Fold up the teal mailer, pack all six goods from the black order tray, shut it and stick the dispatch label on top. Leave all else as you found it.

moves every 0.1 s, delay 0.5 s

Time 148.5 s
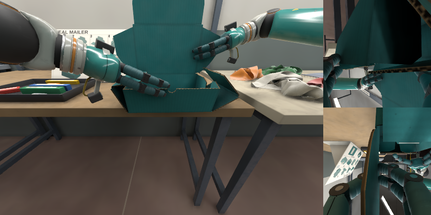C528 R529500359406534502500505400000t500493645i512507646m488507646e598493285 L487518324572540557442488581120t500569645i512432647m488433647e378466275 E500528

L500503500t500501499i500501499m500499499
Lt500498500i500504500m500502500
Lt500495500i500505500m500503500
Lt500494500i500506500m500505500
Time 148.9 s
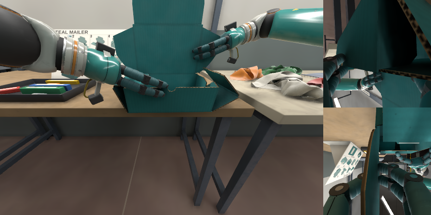C528 R529500359406534502500505400000t500493645i512507646m488507646e598493285 L487519323572540557442489581100t500558648i512439648m488441649e378467275 E500528

Lt500497500i500503500m500502500
Lt500498500i500503500m500502500
Lt500498500i500503500
L495501501
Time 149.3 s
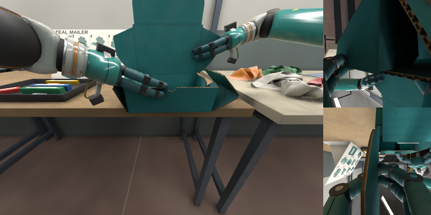C528 R529500359406534502500505400000t500493645i512507646m488507646e598493285 L487519323572540557442488581100t500559647i512440648m488442648e378468275 E500528

L490500500
L486501499503500501500t500499499m500501499
L486502499506501501500t500500499i500502500
L487504500508501501500
L487505500508501501500t500503500i500498500m500498500
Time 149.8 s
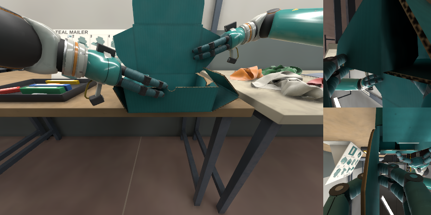C528 R529500359406534502500505400000t500493645i512507646m488507646e598493285 L487519323572540557442489581095t500556647i512443647m488444648e378468275 E500528

L490503500506500501500i500497500
Lt500503500m500499500
L499501501501499500500i500499500
L500501501501498500500t500500499i500499499
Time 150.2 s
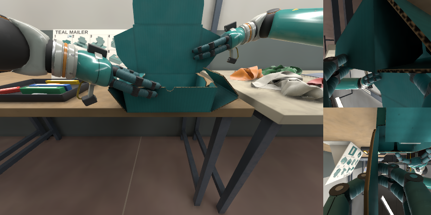C528 R529500359406534502500505400000t500493645i512507647m488506646e598493285 L483519323572538558443485581095t500555646i512444647m488444647e375468271 E500528

Lt500497500m500501500
L500501500500499500500t500493500i500503500m500505501
L500502500500499500500e502498503
Le502499502
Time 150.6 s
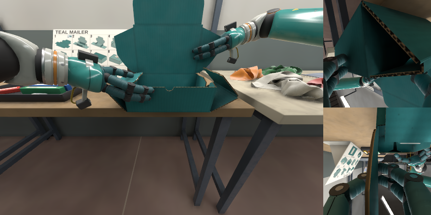C528 R529500359406534502500505400000t500493645i512507647m488506646e598493285 L479520323572534561444477579099t500558646i512442647m488442647e372471267 E500528

L500503500t500495500
hold
Ri500479489 L500503500499499500500i500502500m500504500
L500503500
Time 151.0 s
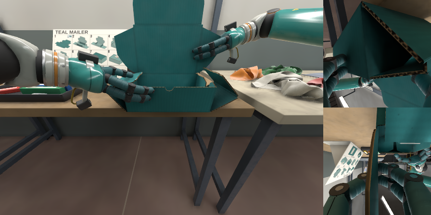C528 R529500359406534502500505400000t500493645i512507647m488506646e598493285 L479520323571533562442476578098t500557646i512442647m488442647e372472267 E500528

hold
Li500501500
Lt500498500i500499500m500502500
Lt500494500i500502500m500504500
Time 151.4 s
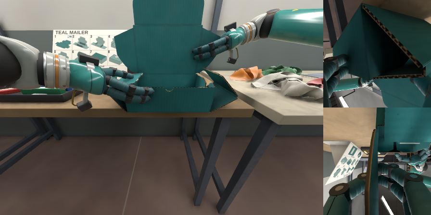C528 R529500359406534502500505400000t500493645i512507647m488507646e597493285 L479521323571533563442476578093t500554646i512444647m488443647e373472268 E500528

L499504500
Li500503500m500505500
L500505500t500494501
Li500503501m500504501
Lt500493501m500504501
L500504500498500499500t500493500i500503500
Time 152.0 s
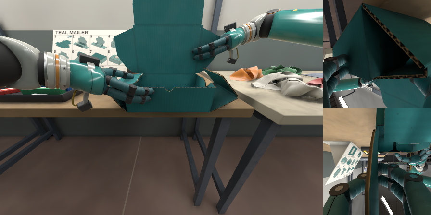C528 R529500359406534502500505400000t500493645i512507647m488507646e597493285 L479521323570533563442476578092t500554645i512445647m488444646e373472268 E500528

hold
Li500502500
Rt500523486i500480489m500484492 Lt500495500i500501500m500502500
Rt500512495i500490496m500492497 Lt500496500i500499500
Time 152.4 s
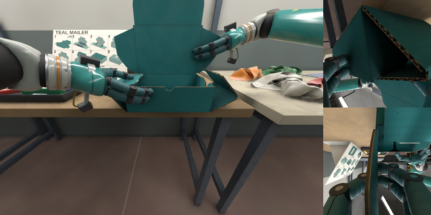C528 R529500359406534502500505400000t500493645i512507647m488507646e598493285 L479521323570533563442475577090t500554646i512447647m488446647e373473268 E500528

Rt500499500i500500501m500501500 Lt500497500m500501500
Rt500498500i500502500m500502500
Rt500497500i500503500m500503500 Lt500497501i500499500
Rt500497499i500504499m500504499 Lm500501500
Rt500492499i500509499m500509500 Lt500497501m500501500
Rt500482499i500516499m500517500 Lm500500501
Rt500475500i500522500m500523501 Lm500501500
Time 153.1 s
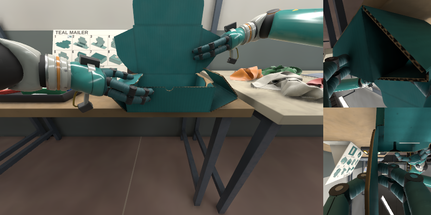C528 R529500359406534502500505400000t500491646i512508647m488508646e597493285 L479521323570532563442476578091t500554645i512447647m488446647e373473268 E500528

Ri500519501m500519501 Lt500495500i500501500
Rt500489500i500513500 Lt500493500i500503500m500504500
Ri500506500 Lt500492500m500504500
hold
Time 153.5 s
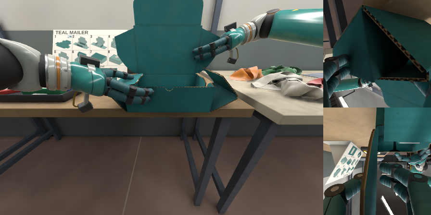C528 R529500359406534502500505400011t500485645i512514646m488513646e597493285 L479521323570532563442476577091t500555645i512446647m488446647e373473268 E500528

R508498501 Lt500494500i500501500m500503500
R521494502i500501500m500502500 Lt500496500m500502500
R535490503502499499500 Li500499500m500501500
R545488504505498498500 Lt500497500
